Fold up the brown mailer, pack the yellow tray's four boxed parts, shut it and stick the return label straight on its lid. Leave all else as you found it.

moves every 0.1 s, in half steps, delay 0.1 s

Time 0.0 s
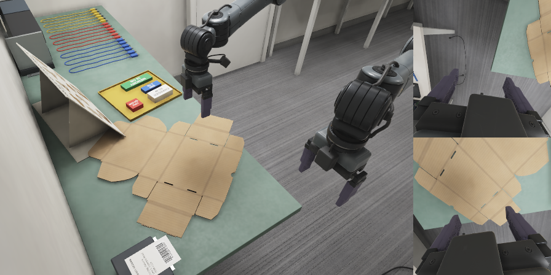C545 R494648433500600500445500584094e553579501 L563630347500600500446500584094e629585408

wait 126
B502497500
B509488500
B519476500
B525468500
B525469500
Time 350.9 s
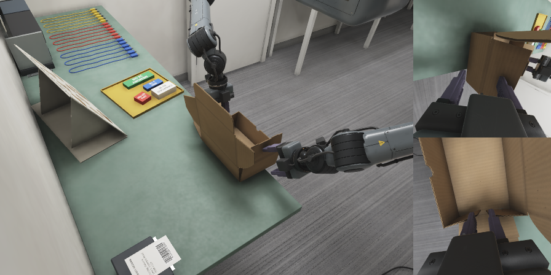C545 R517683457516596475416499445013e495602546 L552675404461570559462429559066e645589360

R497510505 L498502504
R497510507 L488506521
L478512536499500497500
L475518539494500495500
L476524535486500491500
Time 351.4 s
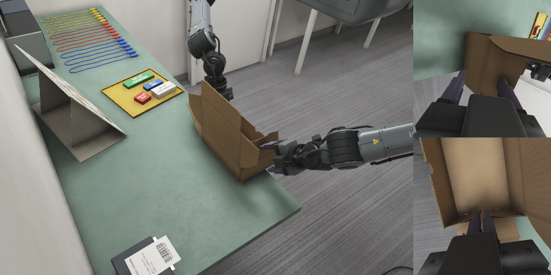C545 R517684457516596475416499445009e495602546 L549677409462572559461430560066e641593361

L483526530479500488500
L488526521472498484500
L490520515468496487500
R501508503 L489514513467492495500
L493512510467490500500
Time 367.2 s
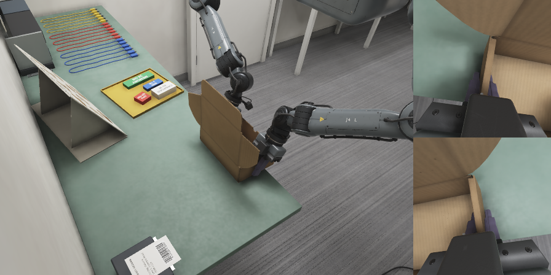C545 R510697456458586472446501584014e499607543 L542697409459587474446500584013e620603368

R506530501500500504490
R506518501
R506506501
R504502500
hold
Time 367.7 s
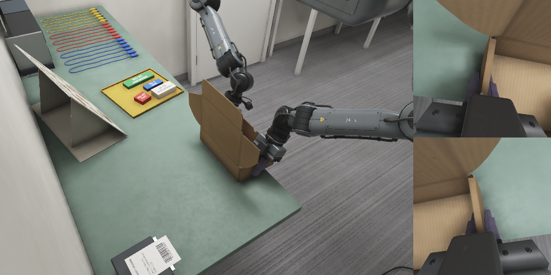C545 R510696456457586472446501584013e499607543 L542697409458586473446500584013e619603368

hold
hold
hold
R503490499499502502510e495494496
R504476497499502502494
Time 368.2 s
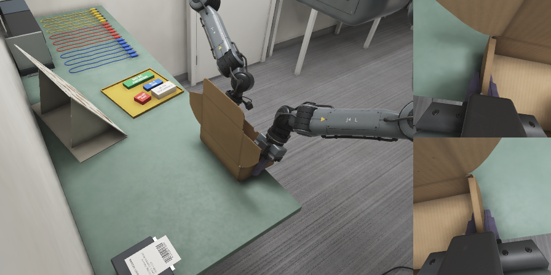C545 R510696457457586473446500584013e499607543 L542697409457586473446499584013e619602367

R504478497497500501494
R502490501496500498491
R498500504500500500476
R499504502500500500488
R502518501
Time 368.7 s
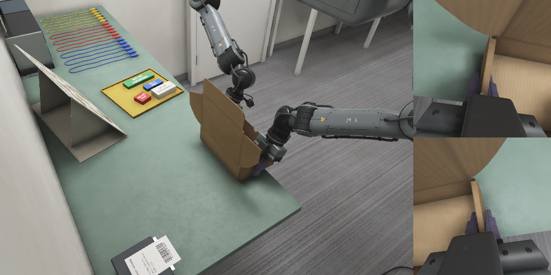C545 R510693456457586472446501584015e499607544 L542697409457586473446499584013e619602368

R502532501
R504542500
R506544501500500500496
R506536501500500500505
R504536500
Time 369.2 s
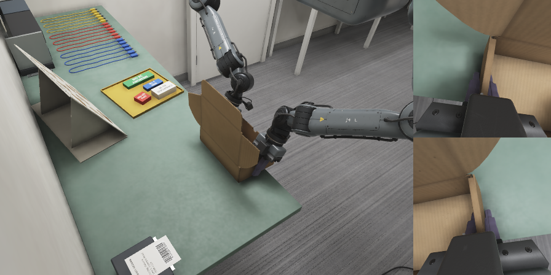C545 R510697456458586473446500584014e500607543 L542697408459587474445500584013e620603368

R504534500
R504530500497500505490
R504516500
R504502500
R503500499
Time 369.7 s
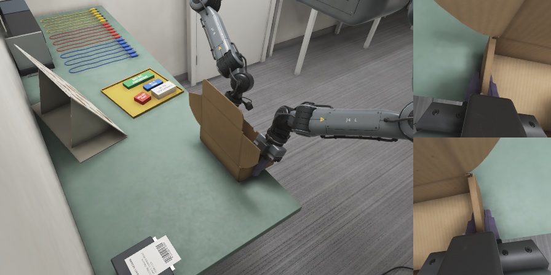C545 R510697456457586473446500584013e500608543 L542697408458586473445500584013e619603368

hold
hold
R485500486e493492488 L484508488
R467498475e493492483 L464506478
R453496469e494494484 L449504471
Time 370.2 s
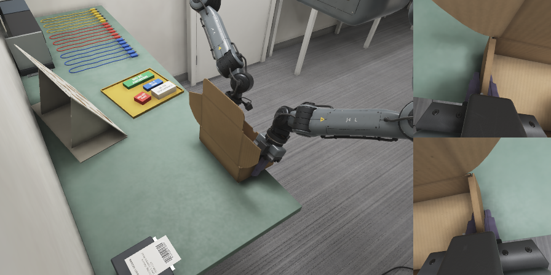C545 R506697453457586472446500584013e499607542 L538697405457586472446500584013e618603368

R452494470e494494484 L447502472
R458496473 L451504477
R462498473497498501515 L457506479499500502515
R477498482 L473506487
R493498492 L488506497
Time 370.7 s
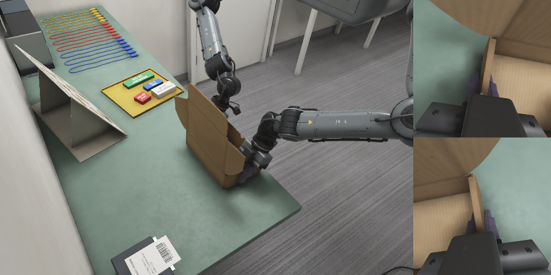C545 R497696448457586472446500584013e498606538 L528696400457586472446500584013e614603369

hold
hold
hold
hold
hold
hold
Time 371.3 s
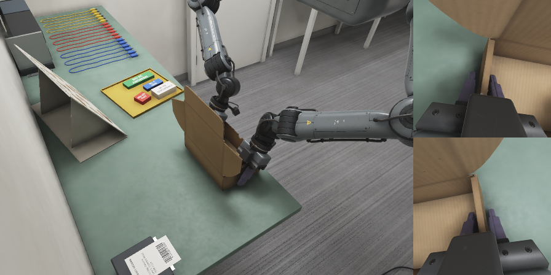C545 R497696447457585471445501584028e498606538 L528696400457586473446500584028e614603369

hold
R501502503
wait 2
R505458504496500494500 L505460504505500503500
R511416510492500489500e492486549 L511418505513500506500e539472470
R515416516485500481500e490478562 L519414507522502509500e551460463
R517434524481498475524 L526432506531506508512
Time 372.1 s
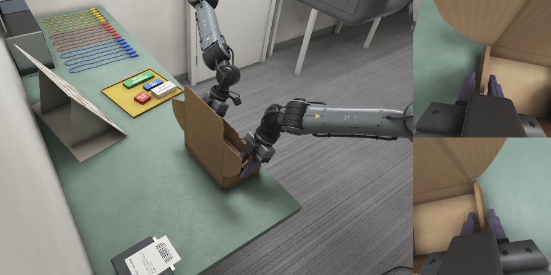C545 R499681450466587464446514583028e497603547 L531681401453587484447486584028e621598364

R516454550482494473500 L534448499525516508500
R507470574486490478500 L534456490513526511500
R486484589494488486500 L530464483503534512500
R465496592502488492500 L527470480497536512500
R447506588508490497500 L525474476493536510500
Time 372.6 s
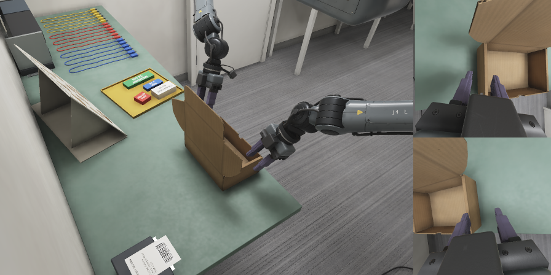C545 R497675469483588456442527577052e497591573 L539671398445583503470476593040e639585357

R435510584511494501500e503454550 L523472475493536510500
R432510582512494503500e502456541 L521472475495536511500
R432510582512494503500e505462536 L516472476495534511500
R431512584512494503500e507466532 L509470476495534511500
R432510582512494503500 L503466475495536511500
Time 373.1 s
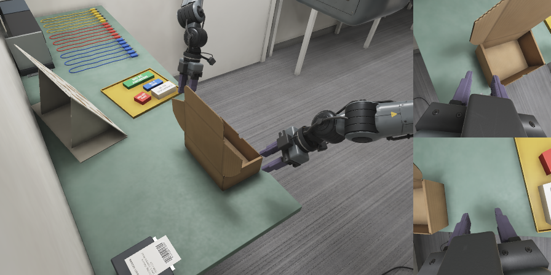C545 R476678495483592465436517575052e498579585 L544662391440577520509482598040e650575355

R432510581512494503500 L495464473493536510500
R430510582513494504500 L489464472493536510500
R430510582513494504500 L480464473495536511500
R432510582512494503500 L473460469495534511500
R432510582512494503500 L470460470493534510500
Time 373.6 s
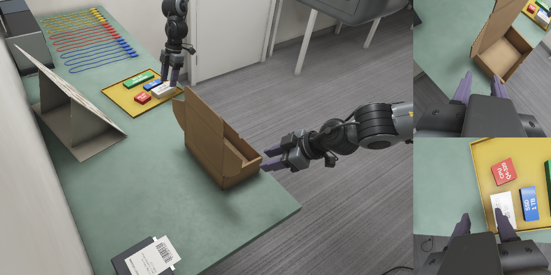C545 R457681517482595475431506572052e500574590 L540652383442573536543491590040e650570354

R432512581512494503500 L465466476493534510500
R436528573509496504500 L455492492496530509500
R445542564505498503500 L452518508497522505500e436516496
R470532539504498502500 L468518511
R489510513 L488504503499502502500
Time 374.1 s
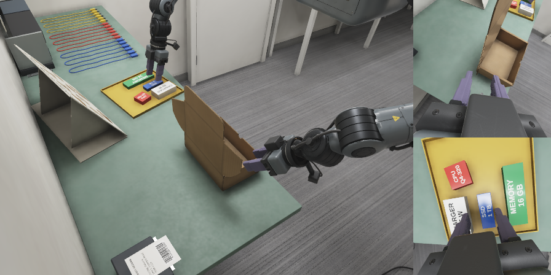C545 R443687533480596479429500570052e500575589 L530651382446571545561496579040e638572353

L503502499
R503502499
hold
hold
R501500498
L498500499
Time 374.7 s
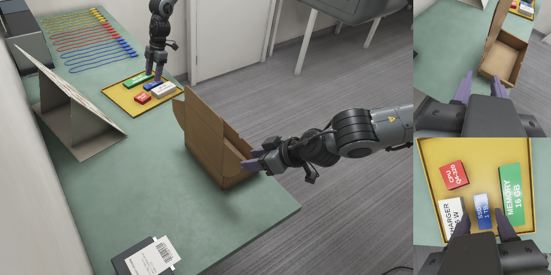C545 R444688533480596480429500570052e499575589 L530651382446571545561497579040e638572353

hold
hold
hold
R500518500
R499534502500502500500
R502542501
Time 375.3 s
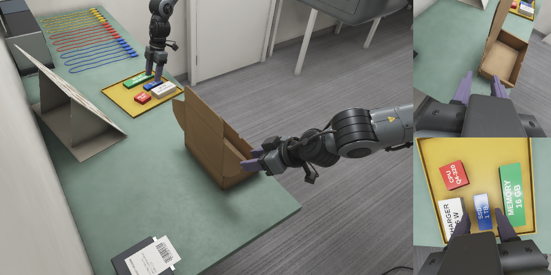C545 R443691533480596480429500570052e499578587 L530651382446571545561497579040e638573353

R499538502500502500500e493516483
R499522502
hold
hold
R502502501500500500496
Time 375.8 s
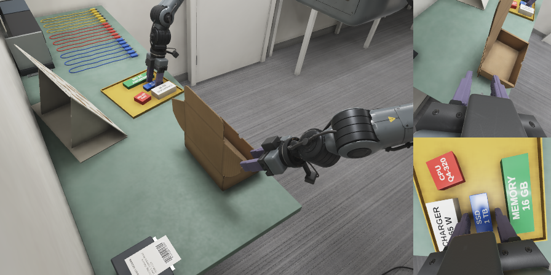C545 R443697533480596480430500571052e498580585 L530651382446571545561497579040e638573353

hold
R500500500
hold
R500500500500500500496
R500500500
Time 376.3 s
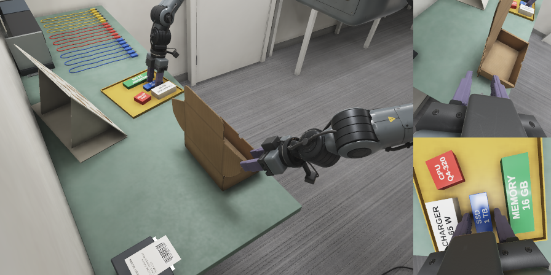C545 R443697533480596480430500571044e498580585 L530651382446571545561497579040e638573353

R500500500500500500496
hold
R500500500500500500496
hold
R500500500500500500496
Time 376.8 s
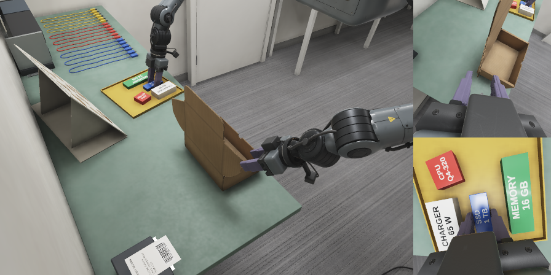C545 R443697533480596480430500571036e498580585 L530651382446571545561497579040e638573353

hold
R500500500500500500496
hold
R500478500
R500442500
R497436501500500500506
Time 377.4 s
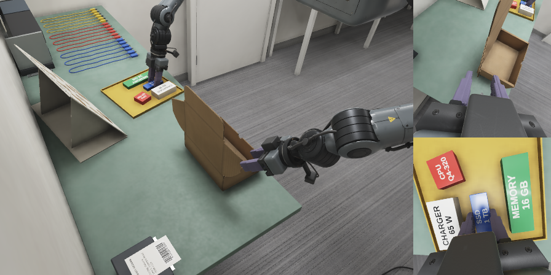C545 R444693533480596480430500571033e499577588 L530651381446571545561497579040e638573353

R497466501
hold
R503502499
hold
hold
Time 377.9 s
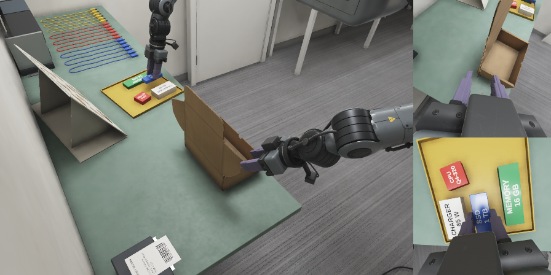C545 R443687533480596480430500571033e499574589 L530651382446571545561497579040e638573353

hold
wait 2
R526486468498502499500
R552472434497504496500
R562468421497504496500
R562470421495504496500
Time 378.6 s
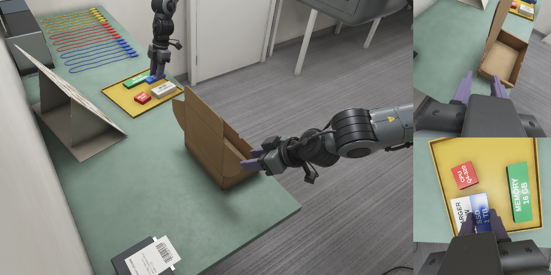C545 R453682522481596479432502573033e499574590 L530651382446571545561497579040e638573353

R562474421494504495500
R562480421494504495500e487506481
R565486420494504495500
R564490418494504495500
R566494418494506495500
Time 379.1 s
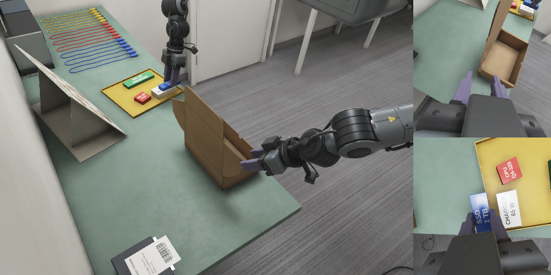C545 R471677500485595474435510575033e497577584 L530651382446571545561497579040e638573353

R566492418492506494500
R565492420492504494500
R563494419494504495500
R564494418494504495500e486532447
R564492418492504494500e486528442
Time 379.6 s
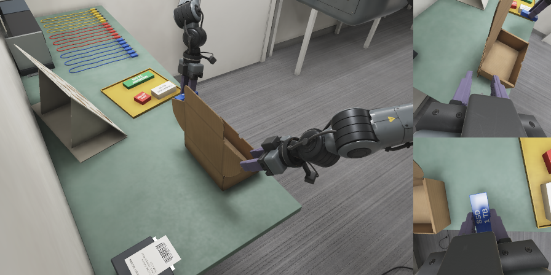C545 R487675480488594469439517577033e493586571 L530651382446571545561497579040e638573353

R558494417494504495500
R551496413495504496500 L500500500
R542498407498506499500
R532502405
R526508404502504501500e501526392
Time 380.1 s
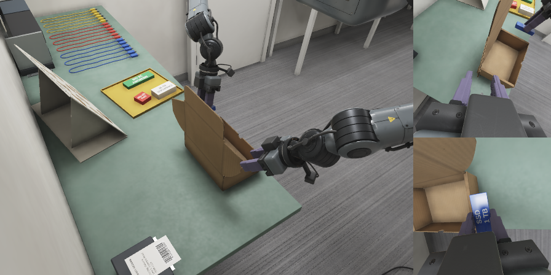C545 R502674456489593466443522579033e492596549 L530651382446571545561497579040e638573353

R523518411505504503500e506520390
R515542441512504508500
R509570473519502511500
R503584493522500515500
R501580498520500514500
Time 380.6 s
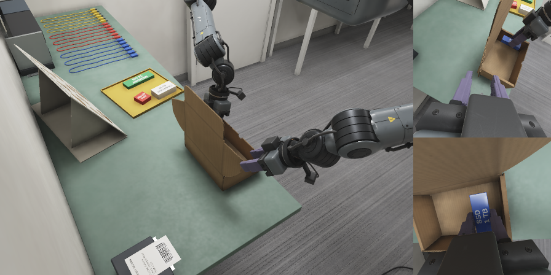C545 R506689439481596479444507583033e497603524 L530651382446571545561497579040e638573353

R500554500512500508500e517512464
R499526502
R496510503
R499502502500500500510
hold
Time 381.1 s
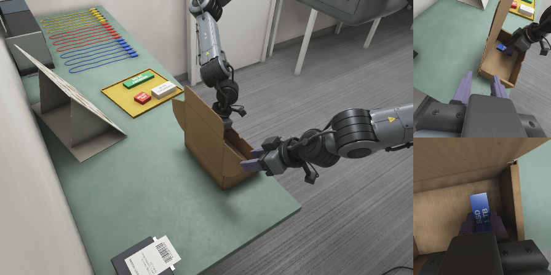C545 R506697439477596484444500583033e500605520 L530651382446571545561497579040e638573353

R501500498
hold
hold
hold
R500454500494500495500
R500408504486500491527
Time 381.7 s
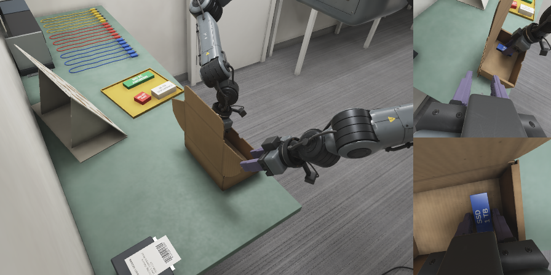C545 R507696439478596484444501583043e499605521 L530651381446571545561497579040e638573353

R491398518481500489500e463466567
R490414535478498485500
R485448564483496490500
R477482589487494494500
R472498600491492496500
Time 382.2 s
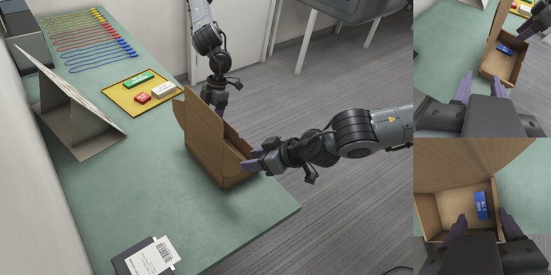C545 R503675452488594467443521579070e492597548 L530651381446571545561497579040e638573353

R465502601496492498500
R454506596502494501500e507458592
R445508591505494504500e506456576
R440510589506494505500
R438512588510494507500
